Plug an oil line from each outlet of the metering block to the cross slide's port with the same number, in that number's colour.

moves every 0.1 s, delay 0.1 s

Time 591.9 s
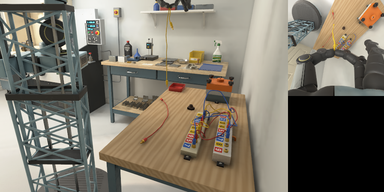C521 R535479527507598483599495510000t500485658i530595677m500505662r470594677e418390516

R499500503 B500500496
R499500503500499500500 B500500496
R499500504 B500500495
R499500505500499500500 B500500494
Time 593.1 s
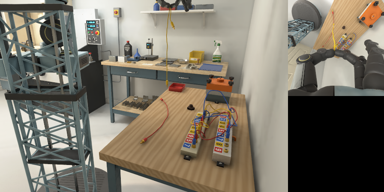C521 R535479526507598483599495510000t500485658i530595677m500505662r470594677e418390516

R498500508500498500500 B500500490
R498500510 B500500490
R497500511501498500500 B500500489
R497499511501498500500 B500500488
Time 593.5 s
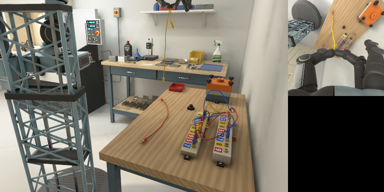C521 R535479525507598484599495510000t500485658i530595677m500505662r470594677e418390515

R497499510500498500500 B500500488
R497500511500498500500 B500500488
R497500513500497500500 B500500487
R497500513500497500500 B500500486
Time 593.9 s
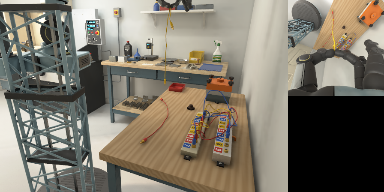C521 R535479525507598484599494509000t500485658i530595677m500505662r470594677e419389515

R497500513500498500500 B500500486
R497500514500498500500 B500500486
R496499514500497500500 B500500486
R496499515500497500500 B500500485
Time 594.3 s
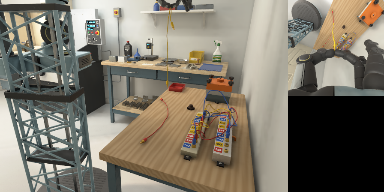C521 R535479524507598483599494509000t500485658i530595677m500505662r470594677e419389514

R496500515500497500500 B500500484
R496500515500497500500 B500500484
R496500515500497500500 B500500484
R496500516500497500500 B500500483
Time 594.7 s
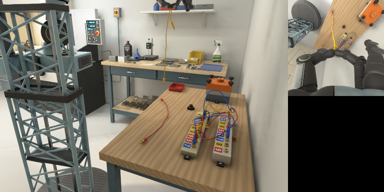C521 R535479524507598483599494509000t500485658i530595677m500505662r470594677e419389513

R496500517501497500500 B500500482
R496500517501497501500 B500500482
R495499518500496501500 B500500482
R495499519500496500500 B500500482
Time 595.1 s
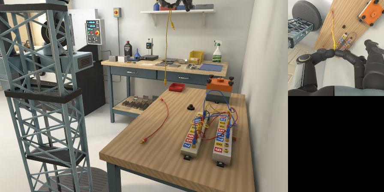C521 R535479523506598484600495508000t500485658i530595677m500505662r470594677e419389513

R495500519500496500500 B500500482
R495500518500496500500 B500500481
R496500519500497500500 B500500480
R496500519500497500500 B500500480
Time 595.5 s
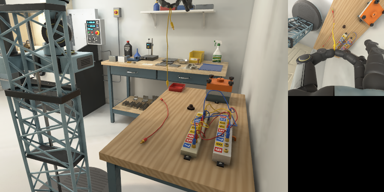C521 R535479523506598483600495508000t500485658i530595677m500505662r470594677e420389512

R496500520500496500500 B500500480
R495500520500496500500 B500500480
R495499521501496500500 B500500479
R495499521501496500500 B500500479
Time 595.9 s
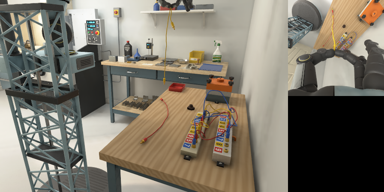C521 R536479523506598483600495508000t500485658i530595677m500505662r470594677e420389511

R495500521500496500500 B500500479
R495500522500496500500 B500500478
R495500522500496500500 B500500478
R494500522500495500500 B500500478
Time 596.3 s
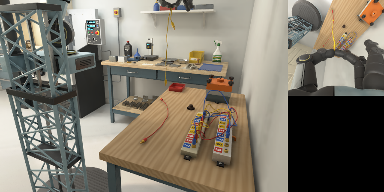C521 R536479522507598483600495507000t500485658i530595677m500505662r470594677e420388510

R494500523500495500500 B500500478
R494500523500496500500 B500500477
R494500523501496500500 B500500477
R495500523501495500500 B500500477
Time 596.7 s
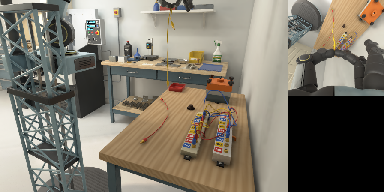C521 R536479522507598483600494508000t500485658i530595677m500505662r470594677e420388509

R494499523500495500500 B500500476
R494499524500496500500 B500500476
R494500524500496500500 B500500476
R494500525500495500500 B500500476
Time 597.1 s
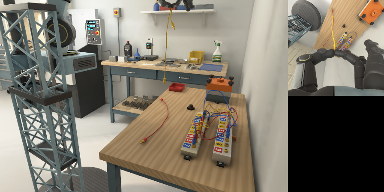C521 R536479522507598483600494507000t500485658i530595677m500505662r470594677e420388508

R495500525500495501500 B500500476
R495500524501495501500 B500500476
R495500525501495500500 B500500475
R494499525500495500500 B500500475
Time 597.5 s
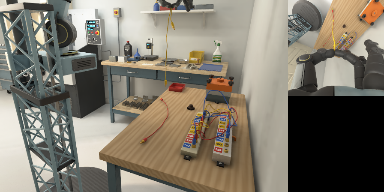C521 R536479522506598484600495507000t500485658i530595677m500505662r470594677e421388507

R493499525500495500500 B500500475
R494500526500495500500 B500500475
R494500526500495500500 B500500475
R494500526500495500500 B500500475
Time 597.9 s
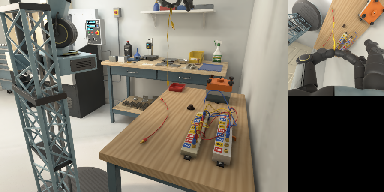C521 R536479522506598483600495507000t500485658i530595677m500505662r470594677e421388506

R494500526501495500500 B500500475
R494500525501495500500 B500500474
R494500525500495500500 B500500474
R494500526500495500500 B500500474
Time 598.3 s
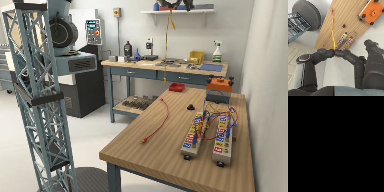C521 R536479521507598483600495507000t500485658i530595677m500505662r470594677e422388505

R494500527500495500500 B500500475
R493500527500495500500 B500500475
R493500526500495500500 B500500474
R494500526501495500500 B500500474
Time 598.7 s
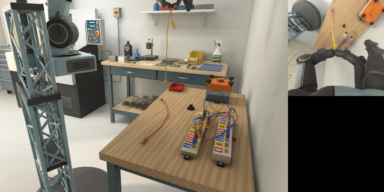C521 R536479522507598483600494507000t500485658i530595677m500505662r470594677e422388504

R494500526501495500500 B500500474
R494500527500495500500 B500500474
R494499527500495500500 B500500474
R494499526500495501500 B500500474
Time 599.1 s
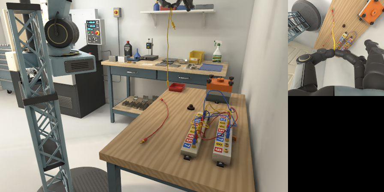C521 R536479522507598483600494507000t500485658i530595677m500505662r470594677e422388502

R493500526501495501500 B500500474
R494500527501495500500 B500500475
R494500527500495500500 B500500475
R494500527500494500500 B500500474
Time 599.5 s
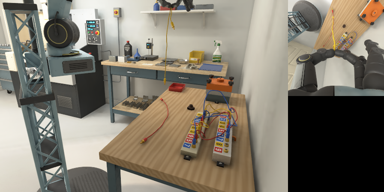C521 R536479522506598484600495507000t500485658i530595677m500505662r470594677e423388501

R494500526500494500500 B500500474
R494499525500495500500 B500500475
R493499526501495500500 B500500475
R494500527501495500500 B500500475
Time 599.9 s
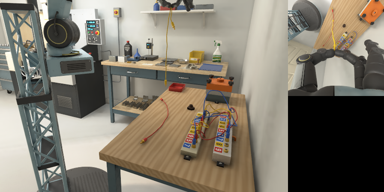C521 R536479522506598483600495508000t500485658i530595677m500505662r470594677e423388500

R494500526500495500500 B500500475
R494500526500495500500 B500500475
R494500526500495500500 B500500475
R494500525500495500500 B500500475
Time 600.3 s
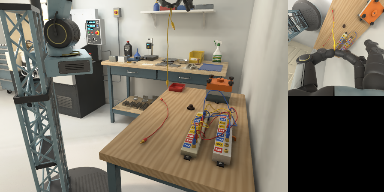C521 R536479522507598483600495508000t500485658i530595677m500505662r470594677e423388499

R494500525501495500500 B500500475
R494500525501495500500e501500500 B500500475
R494499526500495500500 B500500476
R494499525500496500500 B500500476
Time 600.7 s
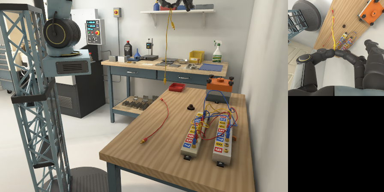C521 R536479522507598483600495508000t500485658i530595677m500505662r470594677e424387497

R494500526500495500500 B500500476
R494500525500495500500 B500500476
R494500524501495500500 B500500477
R494500524501495500500 B500500477
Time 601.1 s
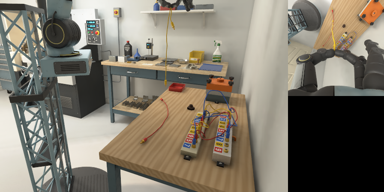C521 R536479522507598483600494508000t500485658i530595677m500505662r470594677e424388496

R494500524500495500500 B500500477
R495500524500496500500 B500500477
R495500523500496500500 B500500478
R495500523500495501500 B500500478
